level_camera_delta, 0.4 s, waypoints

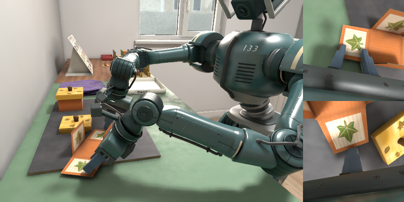R -139 333 668, -27 96 9, -95 -28 11, 0. L -138 334 463, -65 75 10, 15 -1 99, 35. Base. Camera 1160, 1 34 94, 100 -3 0

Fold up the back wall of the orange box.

R499489497500500500501 L500508500499500498501
